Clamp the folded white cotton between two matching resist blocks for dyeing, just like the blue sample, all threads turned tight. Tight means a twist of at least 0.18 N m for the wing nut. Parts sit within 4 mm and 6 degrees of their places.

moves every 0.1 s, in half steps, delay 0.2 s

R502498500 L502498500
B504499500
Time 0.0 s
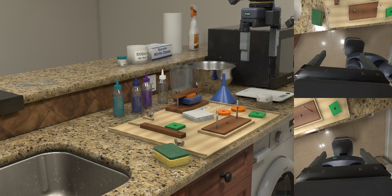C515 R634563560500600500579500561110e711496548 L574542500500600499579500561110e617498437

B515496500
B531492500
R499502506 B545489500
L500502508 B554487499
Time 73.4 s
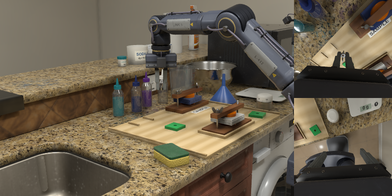C515 R647562602500600500579500561110e721498578 L516580590499600500599501517014e570514530

L584482474502404498500
L588488473502402500500
L586492474500404498500
L586496474500402498500
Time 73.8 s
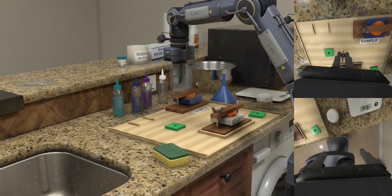C515 R647562602500600500579500561110e721498578 L530575586500600500572500569014e579506524

L586500474500402498500
L588500473500402500500
L586500474500404498500
L586502474502404498500
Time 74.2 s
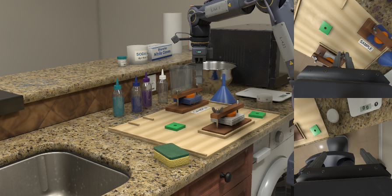C515 R647562602500600500579500561110e721498578 L550575580500600500503500600014e591498513

L588506471500406498500
L588512471500426500500
L584516474500448500500
L559518481500472500500
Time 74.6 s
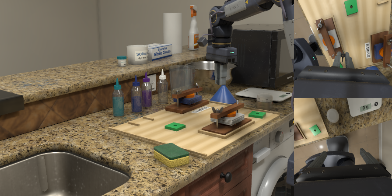C515 R647562602500600500579500561110e721498578 L568576574500600500441500581014e596495503

L532518489500490498500
L511512496
L504506499
L502500500
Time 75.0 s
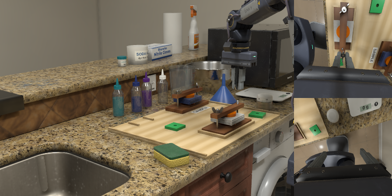C515 R647562602500600500579500561110e721498578 L578579571500600500428500570014e597495499

hold
hold
hold
L500516498
L499532496
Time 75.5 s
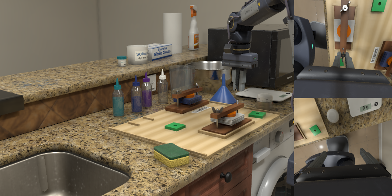C515 R647562602500600500579500561110e721498578 L579580571500600500428500570014e597495500

L499538496
L500530498
L502522498
L502516498
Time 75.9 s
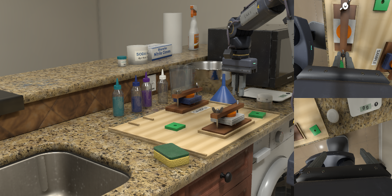C515 R647562602500600500579500561110e721498578 L578586571500600500428500570014e597495502

L500516498
L500516498
L502510498
hold
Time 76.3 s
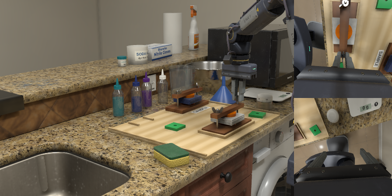C515 R647562602500600500579500561110e721498578 L578590571500600500428500570014e597495504

hold
L502500498500542500500
L502500498500586502500
L502500498500608502500
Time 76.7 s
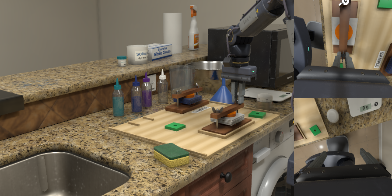C515 R647562602500600500579500561110e721498578 L578591571500600500430500571014e596495504

L502500498500612500500
L502500498500612500500
L502500498500612500500
L502500498500610500500
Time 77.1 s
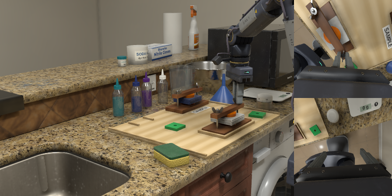C515 R647562602500600500579500561110e721498578 L578591571500600500498500600014e594496503

L502500498500610502500
L501500496500610502500
L501500496500612500500
L501500496500610500500
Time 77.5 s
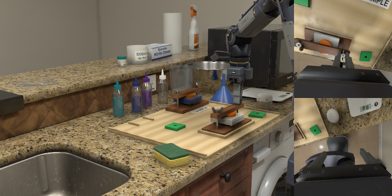C515 R647562602500600500579500561110e721498578 L578591571500600500569500572014e592496503

L501500496500610500500
L501500496500612502500
L501500496500610502500
L499500496500610502500
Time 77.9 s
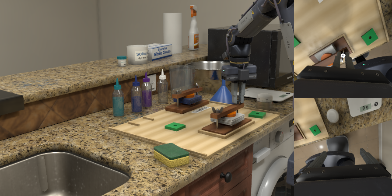C515 R647562602500600500579500561110e721498578 L578591571500600500599500512014e591497502

L500500498498612500500
L500500498498610502500
L500500498500610502500
L500500498500610502500e500500498
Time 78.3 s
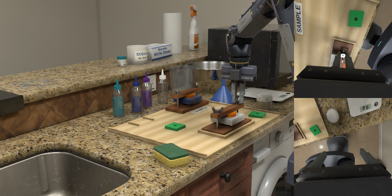C515 R647562602500600500579500561110e721498578 L578591571500600500579500438014e589497501

L500500498500612502500
L500500498500612502500
L500500498500612500500
L500500498500610500500
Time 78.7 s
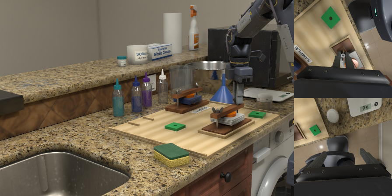C515 R647562602500600500579500561110e721498578 L578591571500600500502500400014e588498501

L500500498500612502500
L500500498500612502500
L500500500500604502530
L500498500500568500500
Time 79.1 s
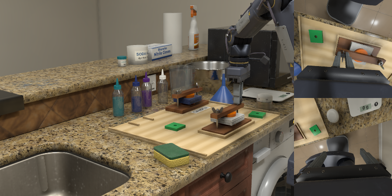C515 R647562602500600500579500561110e721498578 L578591571500600500431500427014e586499501

hold
L502500498
hold
hold
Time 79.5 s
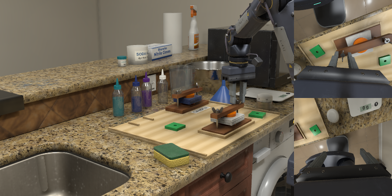C515 R647562602500600500579500561110e721498578 L578591571500600500408500460043e585499501

L502498500
hold
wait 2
L502498498502456500500
L502498498500412500500
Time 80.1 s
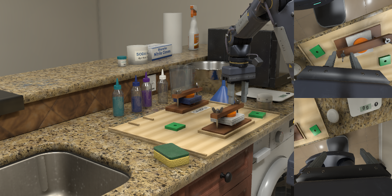C515 R647562602500600500579500561110e721498578 L578591571500600500409500460044e585499501

L502498498500392500500
L502500500500390500500
L502500498500386500500
L502498498500388500500
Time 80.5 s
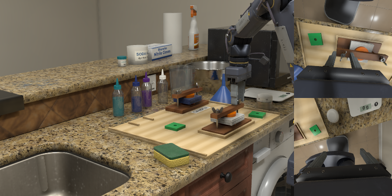C515 R647562602500600500579500561110e721498578 L578591571500600500446500416044e586498501

L502498498500386500500
L502498498500386500500
L502498498500388500500
L502498500500388500500
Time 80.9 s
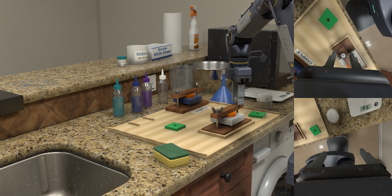C515 R647562602500600500579500561110e721498578 L578591571500600500532500405044e588498501

L502500500500388500500
L502500498500388500500
L502498498502388500500
L502498498502388500500
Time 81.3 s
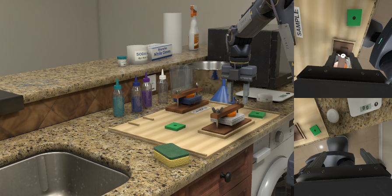C515 R647562602500600500579500561110e721498578 L578591571500600500586500449044e589497502

L502498498500388498500e513496505
L502498498500388498500
L502498500500388500500
L502500498500386500500
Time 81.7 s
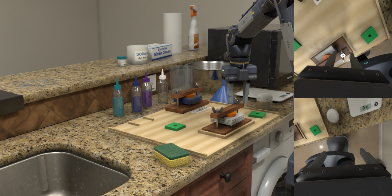C515 R647562602500600500579500561110e721498578 L578591571500600500594500534044e592497503

L502500498500386500500
L502498498502388500500
L502498498502388500500
L502498498500386498500
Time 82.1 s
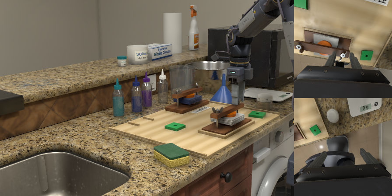C515 R647562602500600500579500561110e721498578 L578591571500600500550500587044e593496503

L502498498500386498500
L500498500500388500500
L502500498500388500500
L502500498500386500500
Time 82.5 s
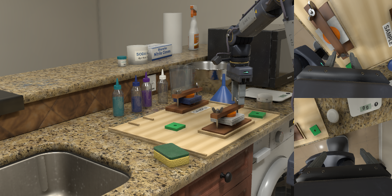C515 R647562602500600500579500561110e721498578 L578591571500600500473500596044e595496504

L502500498500388500500
L502498498500388500494e520496508
L502498498500388500500
L502498500502396500500
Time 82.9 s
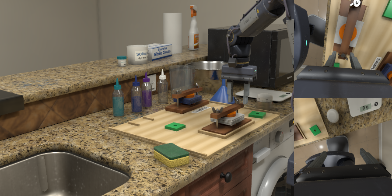C515 R647562602500600500579500561110e721498578 L578591571500600500412500547044e597495505

L500498498502430500500
hold
hold
L502500500500500500462
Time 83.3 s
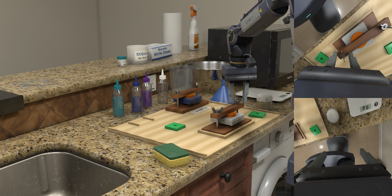C515 R647562602500600500579500561110e721498578 L578591571500600500401500489038e601494506

hold
hold
hold
hold
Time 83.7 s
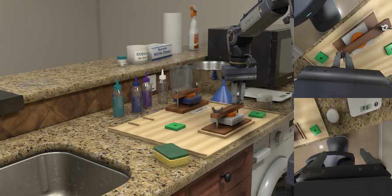C515 R647562602500600500579500561110e721498578 L578591571500600500401500489013e601494506

hold
L503498497500546500500
L503498497500590500500
L503498497500612500500
L503498497500616502500
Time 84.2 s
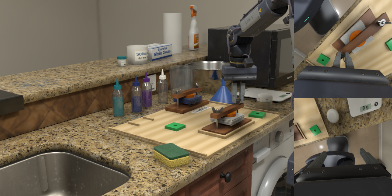C515 R647562602500600500579500561110e721498578 L578591571500600500400500509013e600495506

L503498497500614502500
L503500497500614500500
L502500498498614500500
L502500498498614500500
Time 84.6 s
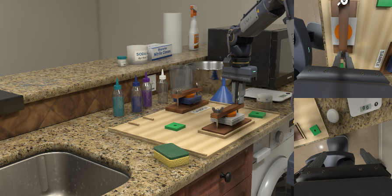C515 R647562602500600500579500561110e721498578 L578591571500600501438499578013e597495504

L503500497500614500500
L503500497500614500500
L503500497500612500500
L502500498500614500500
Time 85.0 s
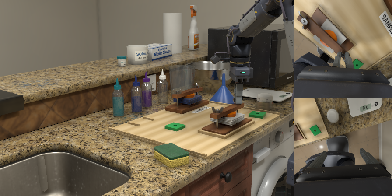C515 R647562602500600500579500561110e721498578 L578591571500600500514500599013e595496503

L501500496500616500500
L501500496500616500500
L501500496500612500500
L501500496500614500500
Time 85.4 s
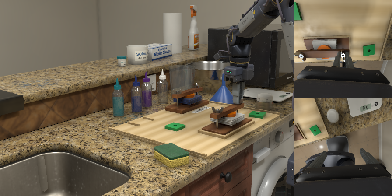C515 R647562602500600500579500561110e721498578 L578591571500600500581500559013e593496503

L502500498500614500500
L502500498500616500500
L502500498500612500500
L502500498500614500500
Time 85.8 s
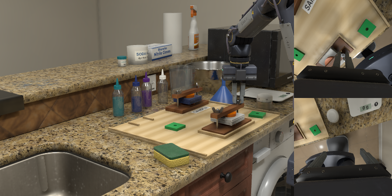C515 R647562602500600500579500561110e721498578 L578591571500600500598500482013e591497502

L502500498500614500500
L502500498500616502500
L502500498500616502500
L502500498500614500500
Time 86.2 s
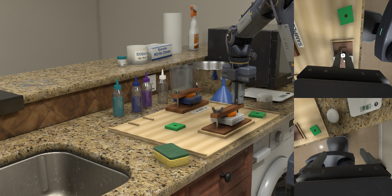C515 R647562602500600500579500561110e721498578 L578591571500600500555500417013e589498501

L502500498500616500500
L502500498500616500500
L502500498500614500500
L502500498500616500500
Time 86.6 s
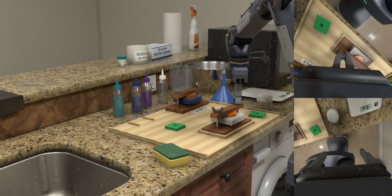C515 R647562602500600500579500561110e721498578 L578591571500600500468500405013e587498501

L502500498500614500500e498500498
L502500498502606500531
L502500498502570500500
L502500498500528500500
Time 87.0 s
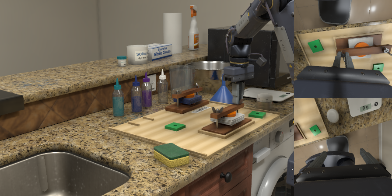C515 R647562602500600500579500561110e721498578 L578592571500600500410500456013e586499501

hold
hold
hold
hold
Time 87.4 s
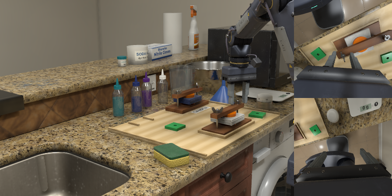C515 R647562602500600500579500561110e721498578 L578592571500600500405500468044e585499501

hold
L502498498502456500500
L502498498502412500500
L502498500500390500500
L502498500500390500500
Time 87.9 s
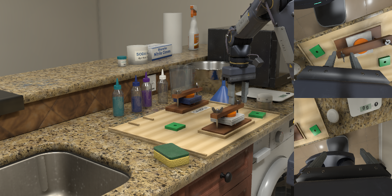C515 R647562602500600500579500561110e721498578 L578592571500600500419500442044e586499500

L502498500500388500500
L502498498500388500500
L502500498500388498500
L502500498500390498500
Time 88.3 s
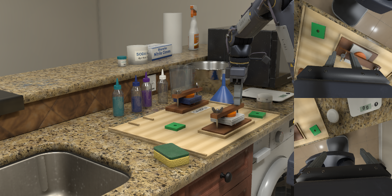C515 R647562602500600500579500561110e721498578 L578591571500600500475500403044e587498501

L502498498500388500500
L502498498500390500500
L502498498500390500500
L500500498500388500500
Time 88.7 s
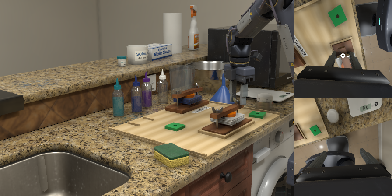C515 R647562602500600500579500561110e721498578 L578591571500600500559500419044e589498502

L500498498500388500500
L502498498500390500500
L502498500500388498500
L502500500500388498500
